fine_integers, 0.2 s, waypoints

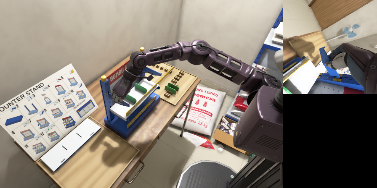R 616 89 251, 31 2 -95, 0 100 2, 0, tips 13 34 105, 18 47 106, 3 45 105, -10 43 103, -23 42 92. Base. Camera 291 555 873, 30 -63 -72, -90 -44 0
61650,8860,25143,-27,28238,241,0,1306,3437,10470,1790,4653,10567,332,4499,10463,-1040,4257,10264,-2274,4189,9184,0,0,0

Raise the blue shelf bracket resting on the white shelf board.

62591,8774,25119,-35,28245,259,0,1315,4444,10127,1724,3898,10292,345,4310,10374,-1012,4101,10195,-2266,4185,9184,2,8,0
